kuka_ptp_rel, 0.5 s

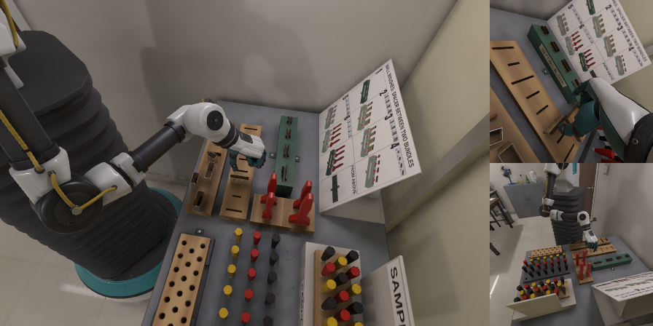R joints -15 25 108 -6 -67 41, 352 -413 73, -7 -12 -99, 86 -51 0, 42, tips 16 8 124, 16 85 126, 7 43 75, -10 40 66, -21 39 60. Torso joints 450. Base. Camera 14 -706 704, 43 39 -81, 70 -71 3

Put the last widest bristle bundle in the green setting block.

PTP_REL {A1 1.42, A2 -5.81, A3 -0.78, A4 -9.79, A5 -10.82, A6 14.75}
GRIP(41.5)
